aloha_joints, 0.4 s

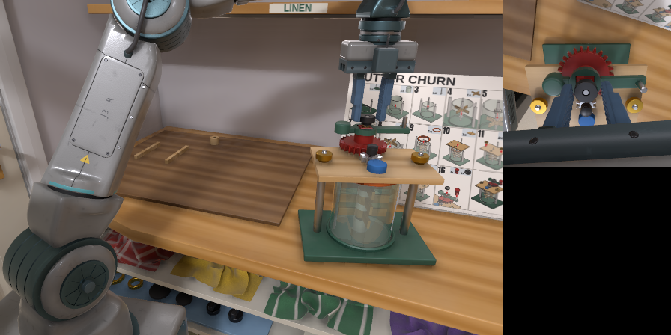R joints 25 26 -49 69 19 93 -82, 352 -427 228, 0 0 -100, 22 -98 0, 33. Torso joints 394. Base. Camera -259 -333 390, 89 17 -42, 19 -98 0
[0.432, 0.453, -0.855, 1.198, 0.332, 1.629, -1.432, 0.30, 0.394, 0.000, 0.000, 0.000]

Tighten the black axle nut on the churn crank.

[0.549, 0.409, -0.643, 1.196, 0.230, 1.612, -2.268, 0.30, 0.394, 0.000, 0.000, 0.000]
